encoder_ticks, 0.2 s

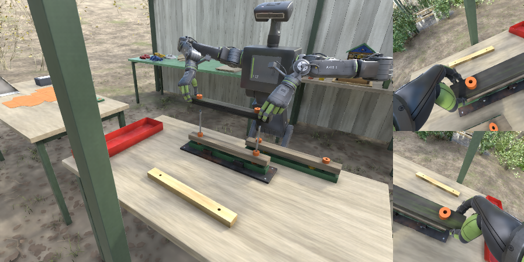R joints 122 65 -119 120 77 -50 67, 480 -216 1044, 0 30 -95, 100 -1 0, 38, tips 15 16 124, 21 69 125, 8 69 125, -10 43 56, -22 42 51. L joints 105 59 -100 121 69 -59 76, 479 160 1042, 0 -31 -95, -100 0 0, 38, tips 14 -18 124, 27 -71 125, 6 -71 125, -10 -43 56, -22 -42 51. Torso joints 426. Base. Camera 1331 424 1399, -72 -52 -45, -59 81 0
3431,2791,694,3408,2922,1478,2809,38,15,16,124,21,69,125,8,69,125,-10,43,56,-22,42,51,3247,2721,910,3430,2836,1381,2918,38,14,-18,124,27,-71,125,6,-71,125,-10,-43,56,-22,-42,51,426,0,0,2048

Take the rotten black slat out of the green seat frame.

3447,2914,692,3466,2936,1447,2731,23,23,74,96,20,38,113,5,41,111,-11,42,56,-22,42,51,3245,2688,912,3516,2780,1335,3042,23,24,-76,93,20,-38,112,5,-46,114,-11,-42,57,-21,-41,52,428,0,0,2048
